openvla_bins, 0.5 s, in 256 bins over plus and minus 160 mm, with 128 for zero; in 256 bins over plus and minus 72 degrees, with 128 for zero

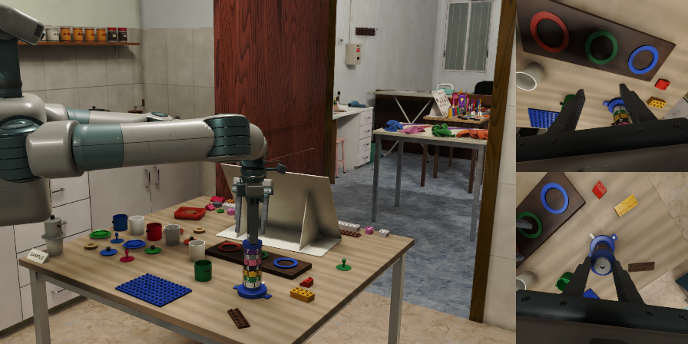R -16 184 1568, -1 97 23, 12 23 -97, 44. L -25 187 1765, -7 99 -11, 98 5 -19, 71. Base. Camera 710, 1 -97 -23

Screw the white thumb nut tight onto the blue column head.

128 127 127 129 45 109 88 128 128 128 128 128 128 142 128 128 128
